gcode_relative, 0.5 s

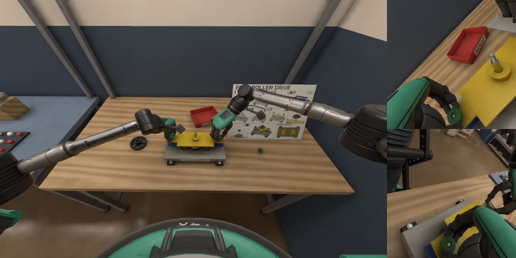R 464 -124 127, 0 0 -100, -47 88 0, 19, tips 15 29 124, 23 64 125, 7 62 126, -10 43 56, -22 41 51. L 466 106 128, 0 0 -100, -97 22 0, 19, tips 15 -29 124, 25 -63 125, 6 -63 125, -10 -43 56, -22 -42 51. Base. Head 0 47. Camera 90 0 604, 66 0 -75, 0 -100 0

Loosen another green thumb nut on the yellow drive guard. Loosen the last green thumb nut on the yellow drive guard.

T1 G91 G1 X0.0 Y-0.3 Z0.1 A0.4 B0.5 C48.3 S3.7
T1 M100 (thumb) -0.1 -2.1 2.0
T1 M100 (index) 0.8 2.0 1.0
T1 M100 (middle) -0.1 1.4 0.3
T2 G91 G1 X-0.3 Y-0.6 Z1.3 A0.3 B0.2 C48.9 S4.1
T2 M100 (thumb) -0.2 3.3 1.1
T2 M100 (index) -0.1 -1.5 0.2
T2 M100 (middle) 0.4 -1.3 1.1
